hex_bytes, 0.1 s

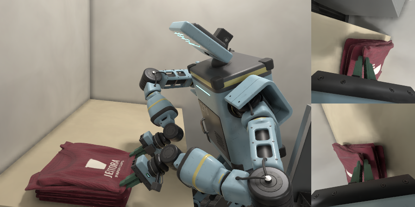R -52 539 889, -78 63 5, 63 78 -5, 6. L -65 541 693, -77 63 5, -63 -77 5, 7. Base. Camera 617, 3 31 95, 100 -9 0

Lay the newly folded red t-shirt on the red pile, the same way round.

8007F78007F87FA808CBE8038067FE7FA7FA7FACD3800800800
